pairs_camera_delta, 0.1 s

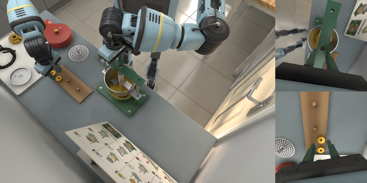R -397 -85 933, -3 43 90, -44 81 -40, 39. L -81 -112 759, -3 43 90, -65 68 -34, 32. Base. Camera 884, 3 -43 -90

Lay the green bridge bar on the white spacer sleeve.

R: position x=+0 y=+0 z=+0 | L: position x=-2 y=+4 z=+2 rotation rx=+0.0 ry=+0.1 rz=+0.0 grip=-32
